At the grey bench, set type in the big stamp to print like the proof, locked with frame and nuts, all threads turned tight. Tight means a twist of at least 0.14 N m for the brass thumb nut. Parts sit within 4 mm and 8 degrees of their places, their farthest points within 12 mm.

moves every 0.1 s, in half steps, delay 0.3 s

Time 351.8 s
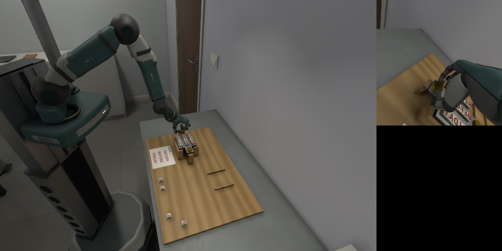C538 R492669452498600505594500534011t514529607i519564608m506544563e445532426

R498506496516522504500
R498506496512518503500
R498506496508512501500
Rt508521488
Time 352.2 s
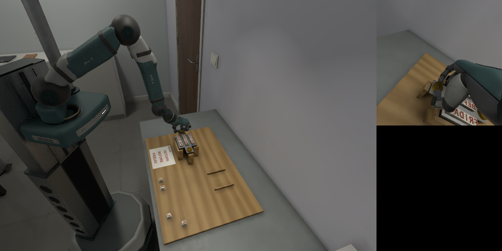C538 R492669452497598518599500517011t514529607i519564608m506545563e446532425

hold
hold
R500500500500500500500
hold
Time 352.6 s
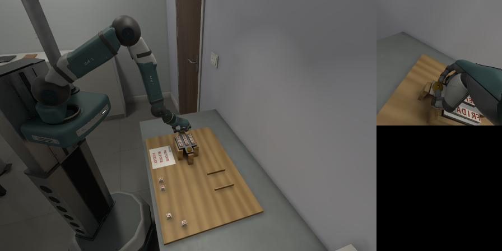C538 R492669452498598522599499512011t514529607i520564608m506545563e446533425

hold
hold
R500500500500500500500
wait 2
Rt509521488
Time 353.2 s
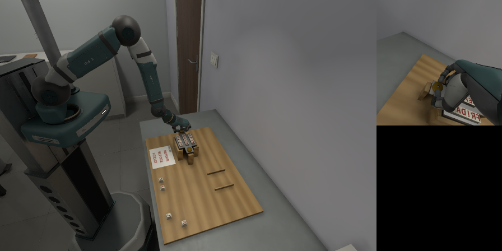C538 R492669452498598521599499513011t515529607i519564609m506545563e446533425

Rt507516491i502483490
Rt503506498i500494498
Rt499499500i499501500
Rt498497500i496504500
Rt499494501i499506500
Rt500491501i498510500m500499505
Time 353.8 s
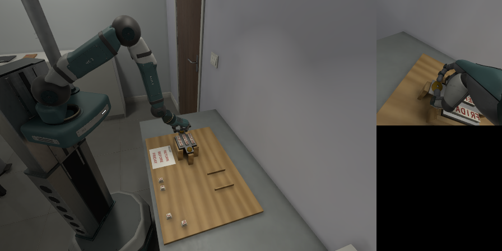C538 R492669452498598522599499512011t516529607i523563609m506545563e446533425

Rt501495499i497506499m500498507
Rm500499509
Rt502501499i498500499
Rm500501504
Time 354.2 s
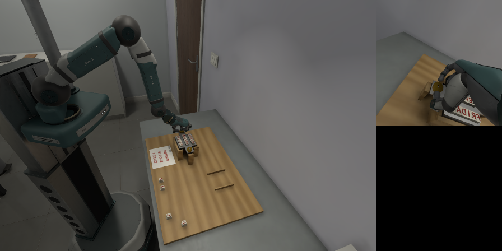C538 R492669452498598522599499513021t515522608i519571609m506544565e446533425

hold
Rm500500502
hold
R500500500498498500500
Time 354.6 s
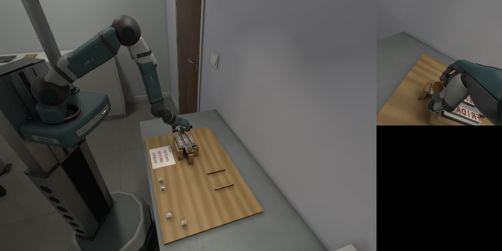C538 R492669452498598522599499512022t517521607i517572607m506544573e446533425

R500502500486482499500
R500504500471464495500
R500502502467452491500
R498500504467450487500
R498500504468450485500
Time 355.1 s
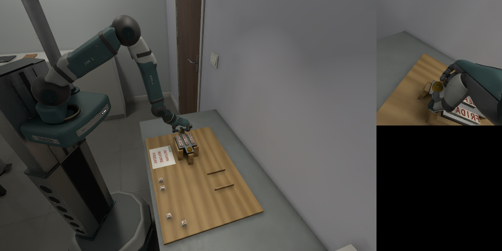C538 R492669452497599514598500521021t517522607i517572607m506543574e446532426

R498500502470450481500
R498500502472454481500
R496500502476458480500
R496500502480466480500
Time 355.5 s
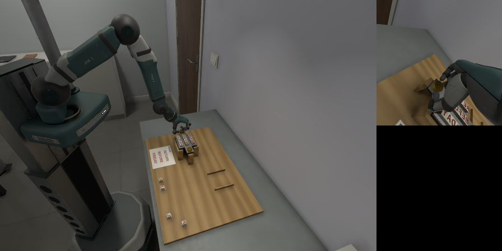C538 R492669451507599490584500555021t517522607i517572607m506543574e445532427

R498500502484472483500t500506500i500494500
R500500502491484491500t501512500i501488500
R500500500
Rt501505500i501492500
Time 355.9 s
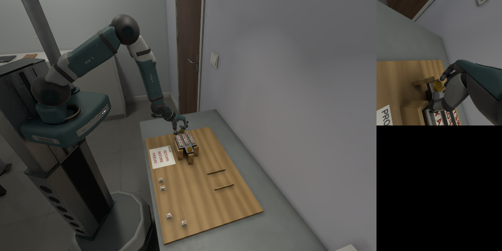C538 R493669451526594479564500577021t517522607i517572607m506543574e445533429

Rt500500497i501496497m500500499
Rt501509494i502488492m500500497
Rt502518490i504482488
Rm500500497
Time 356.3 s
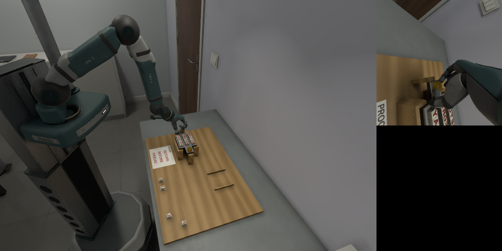C538 R493669451529593477561500579011t517528608i517565609m506543574e445533429

R500500498502502500500t503522490i504479488m500500497
R500500498507510505500m500500497
R502500498511522513500m500500497
R502502498516526517500m500500497
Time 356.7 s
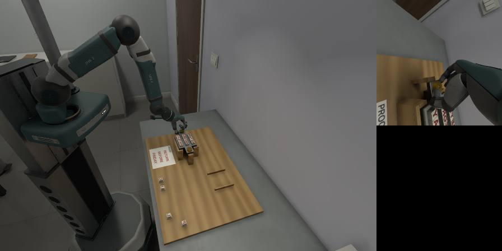C538 R493669452529593477561500579011t517528606i518564608m506543570e445533429

R502502498516528517500
R502502496515530515500t505522487m500500497
R504502496517530514500
R503502494517530512500
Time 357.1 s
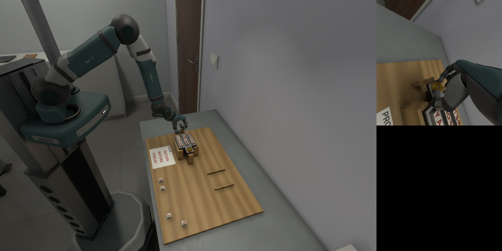C538 R492669452518597482572500570011t515528608i519564608m506543567e445532429

R501502494517530512500m500501498
R501502494517530510500
R501502494519530510500
R501502494519532510500
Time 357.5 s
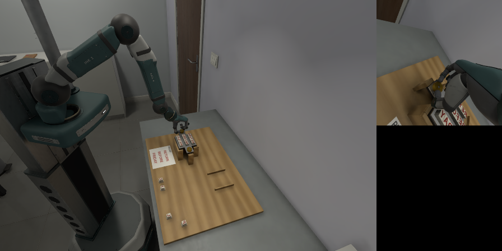C538 R492669452505600493586500551011t513528608i520564608m506544564e445532427

R501502492519530508500t510522487m500501499
R501504492519530506500
R501504492519528506500t512522486i502479487
R499504492516524504500
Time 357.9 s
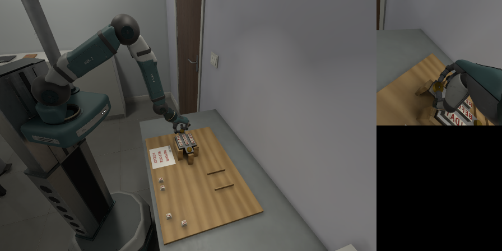C538 R492669452498600506594500533012t510528608i520564608m506545563e445532426

R499504492512520503500
R499504490508512503500
Rt513522487
hold
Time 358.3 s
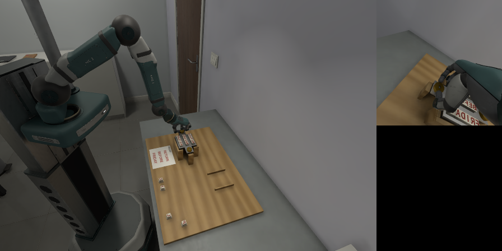C538 R492669453498598518598499518012t510528607i518565609m506545562e446533426

hold
R500500500500500500500
hold
Rt514523486i504479487
hold
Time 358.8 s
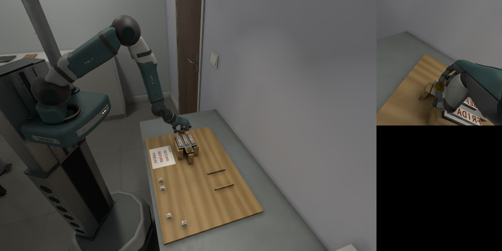C538 R492669453498598519599499517012t510528607i518565609m506545562e446533426

Rt510521489i504480489
R502500500t504510496i500490496
Rt497500500i499500500
Rt498497500i500503500
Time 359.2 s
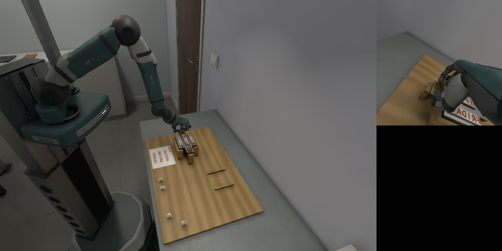C538 R492669453498598519599499517012t514528607i519565609m506545562e446533426

R502502496t498495500i500505499
Rt500492500i499508499m500499504
Rt503495500i499505499m500499506
Rt504498499m500500507
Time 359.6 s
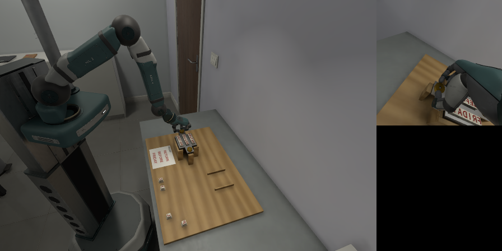C538 R492669453497598519599499516016t511526607i517568609m506545562e446533426

Rt504500499m500500506
Rm500499505
Rm500499504
hold
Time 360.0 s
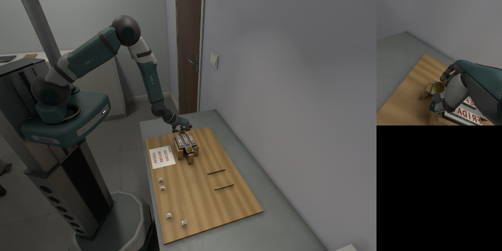C538 R492669453498598519599499516023t515521606i517573608m506545570e446533426

Rt501501500m500500502
R500498500
R500488496500502502500
R501472490
R509468463492498499500
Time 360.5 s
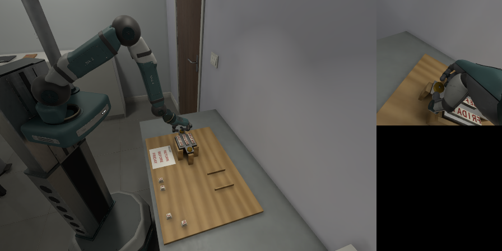C538 R492669453498598519599499516022t516521606i517573608m506544574e446533426

R520472430482490496500
R527484407473486494500
R531494401473486494500
R529500403475488494500
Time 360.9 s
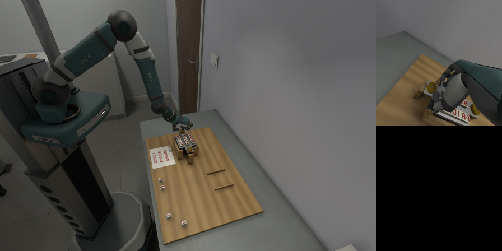C538 R494663445498599513598500518022t517522606i517573608m506544574e444527421

R526502411475488494500
R523506422480488496500
R518508434484490496500
R516510456490494497500
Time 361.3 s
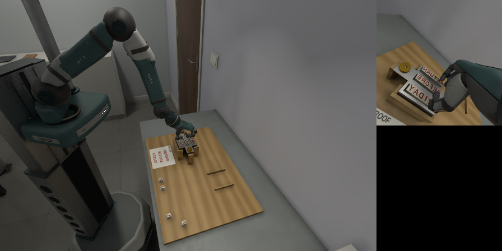C538 R500663425502600494596500528022t517522606i517573608m506544574e446526411

R516512476496498498500
R511510489
R504506496
hold
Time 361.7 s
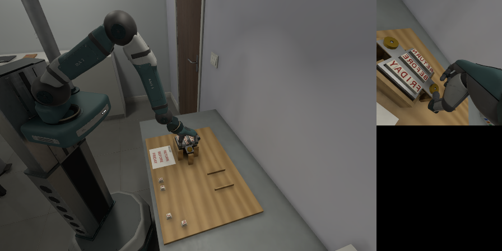C538 R504665415504599486595500532022t517522606i517573608m506544574e449528406

hold
R498508500489484495500
R496518502479468490500
R496520502477468488500
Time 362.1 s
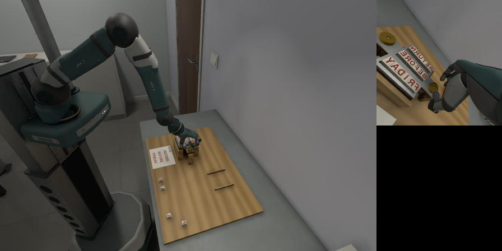C538 R504666415504599486595500532022t517522606i517573608m506544574e449529406

R496514502481474490500t501505500i501494500
R498508500489486495500t501511500i502488500
Rt501511500i502488500
R500500500500500500500i501492500
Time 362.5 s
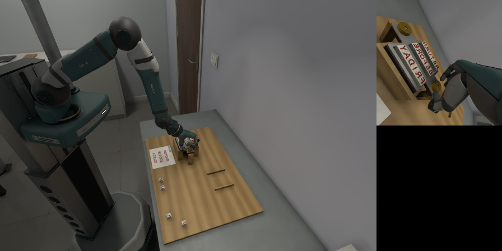C538 R504669415516595473586500551020t517523606i517572608m506544574e451532407

Rt500499498i501496497m500500499
Rt501508495i502488492m500500497
R500502500500500500500t501516491i503482487
Rt502520491i504482488m500500497
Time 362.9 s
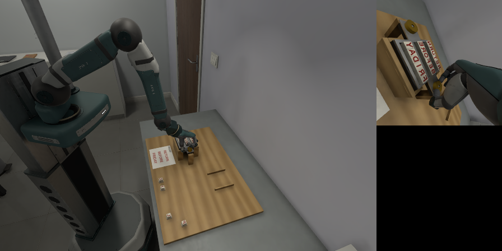C538 R504669415517595472585500553012t517528607i518565609m506544574e451532408

R498500500502502502500t502522489i501479488m500500497
R498500500509510505500t505522488m500500497
R502500498515520507500t505518491i504481490m500500497
R502500498519526508500t504514493i502485493m500500497
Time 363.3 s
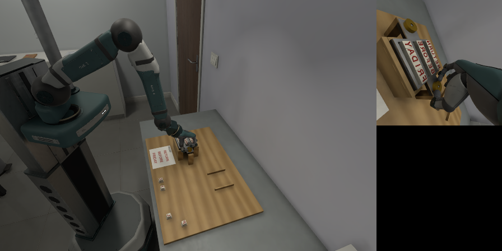C538 R504669414517595472585500553012t515527607i520564607m506544571e451533407

R502500498519528508500t503511495i501487494m500500497
R502502498521528508500t502510495m500500497
R502502498521528506500i502488494m500500497
R500502498521528506500t501511495i502487494m500500497
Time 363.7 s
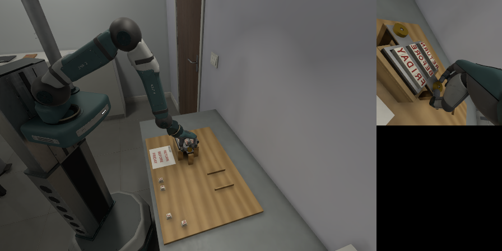C538 R504669415507598482593500537012t517528607i518565609m506544567e451532406

R500502498520528504500t501513494i503485492m500501498
R500502498520528502500t501515493i503483491
R500502496520528502500t502517491i504481489
R500502496520528502500t502519490i504479488
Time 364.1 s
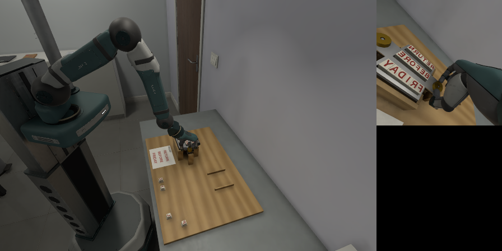C538 R504669415501600496599500517012t518528607i517565609m507544563e451532405

R500502496520528500500t503521489i505478486
R500502498520528498500
R498502498518526498500
R500502498516520499500
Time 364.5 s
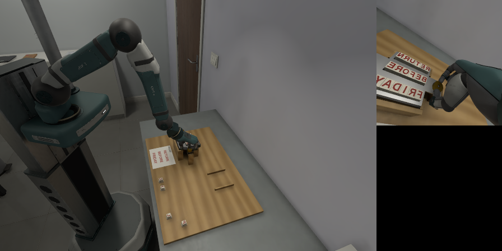C538 R504669415501599511600500496012t517528607i519565609m506545563e452532404

R500502498512516497500
R500502500508510497500
hold
hold
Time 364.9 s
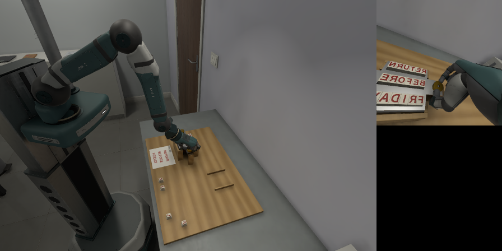C538 R503669415504598522598500481012t517528607i517565609m506545563e452533403

Rt502517493i503482491
Rt501506498i501493498
Rt500499500i500501500
Rt500496500i500503500
Rt499494501i499505500
Rt499492500i499508499m500499505
Rt500496500m500498507
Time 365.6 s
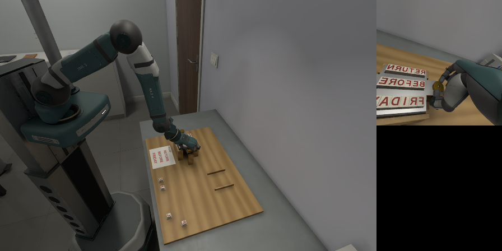C538 R504669415505597523598500479013t517527607i517565609m506545563e452533403

Rt500500499i500503499m500498508
Rm500500506
Rm500501504
Ri500499500m500501503
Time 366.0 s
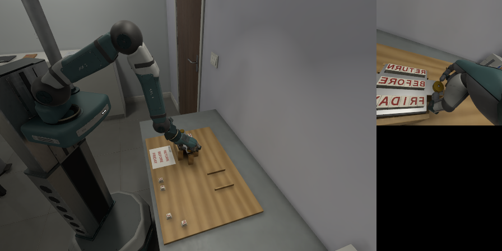C538 R504670415505597523598500479024t516520607i516573608m506543568e452533403

hold
hold
R500498502482476504500
R502498502464452503500
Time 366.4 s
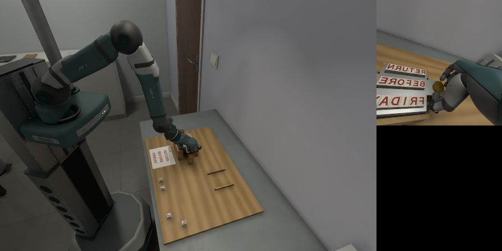C538 R504670415505597523598500479022t516522607i517572608m506544574e452533403

R502498504458444500500
R500500504462448498500
R498500502468456497500
R498500502476464496500t501505500i501494500
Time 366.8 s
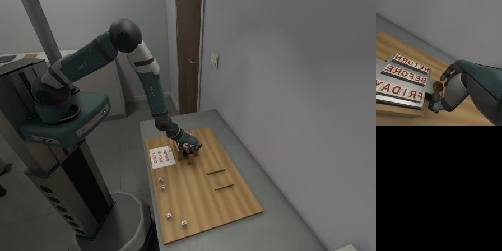C538 R504669415501600503600499506021t516522607i517572608m506544574e452532405

R500500502486480497500t501511500i501488500
Rt501511500i501488500
Rt501508500i501494500
R498500500500500500500t500499498i501496497
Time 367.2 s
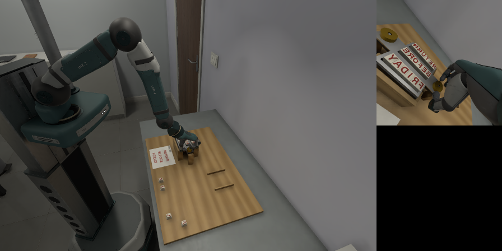C538 R504669414504599486595500532015t517526607i517567608m506544574e451532406

Rt501507495i503488493m500500497
Rt501515491i504481488
Rt502519491i504481488m500500497
R500500500502502500500t502521490i504478488m500500497
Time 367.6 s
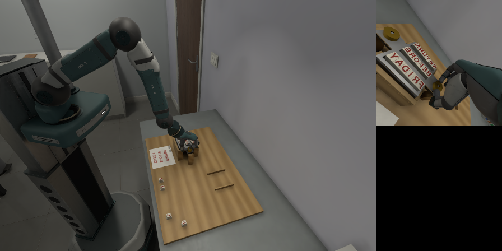C538 R504669414504599485595500532012t517527607i518564608m507544574e451532406

R500500500508512501500t503521489i505478487m500500497
R500500498514522503500m500500497
R500500498518526504500m500500497
R500502498520528504500
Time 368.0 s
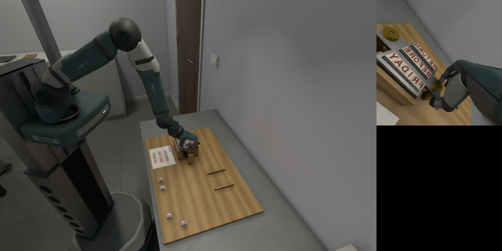C538 R504669414503599488596500529011t517528607i518563609m507544569e451532406

R500502496520528502500m500500497
R500502496520528500500
R500502496520528500500t504521488m500500497
R500502496520528500500
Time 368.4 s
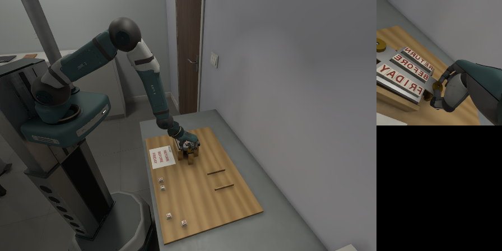C538 R503669415500600501600500510011t516528607i518563609m507544566e451532405

R500504496520528498500
R500504496522528496500t506521488m500501499
R499504494522528496500
R499504494522528496500
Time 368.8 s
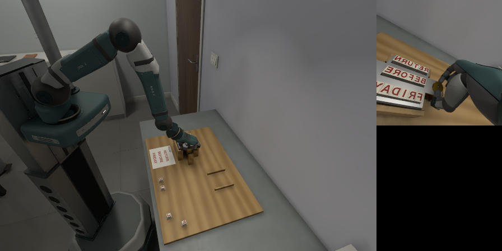C538 R503669415502599515599500490011t514528607i517564609m507544563e452532404

R498506496522526494500
R498506496520524494500
R500506496518520494500
R500506496514516495500
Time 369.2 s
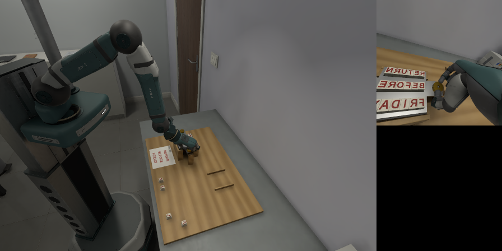C538 R503669415509595529596500471011t513528607i517564609m507545563e453534403

R500506496508510497500
hold
hold
R500500500500500500500
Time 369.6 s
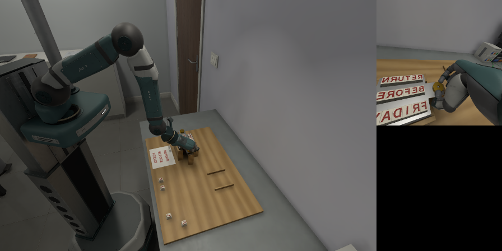C538 R504669415516592537592500461011t513529607i517564609m507545563e453535403

hold
Rt509521489i505477485
hold
Rt508518492i504480488
Rt503508497i501491496
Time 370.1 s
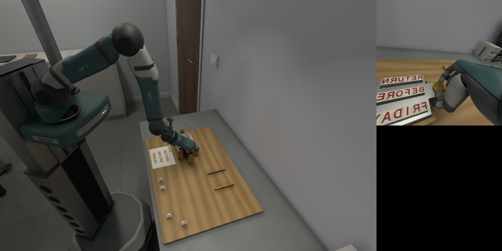C538 R504669415516592537592500461011t513529607i517564609m507545563e453535403

Rt499499500i499501500
Rt499497500i499503500
Rt499495500i499505500
Rt501491501i499510499m500499504
Rt502495500i499507499m500498507
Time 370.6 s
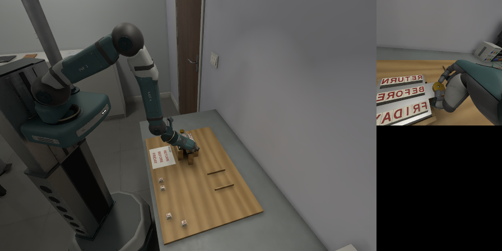C538 R504669415516592537592500461012t513528607i517565609m507545563e453535403

Rt503498499i499504498m500498508
Rt503501499i500500499m500500506
Ri500499499m500501505
hold
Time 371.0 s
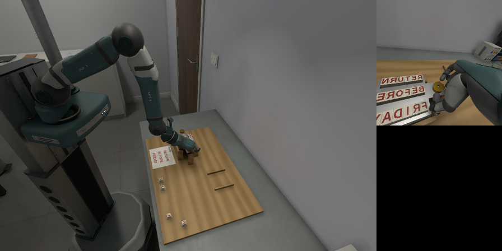C538 R503669415516592537592500461022t514521607i516573608m507543569e453535403

hold
R502502500484482505500
R502504500467464511500
R502502502461454510500
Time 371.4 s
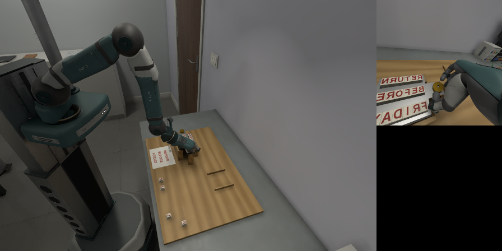C538 R504669415516592537592500461022t516522606i517573607m507544574e453535403

R502498504463450508500
R502498504462450504500
R500498504464450499500
R500500504466452497500
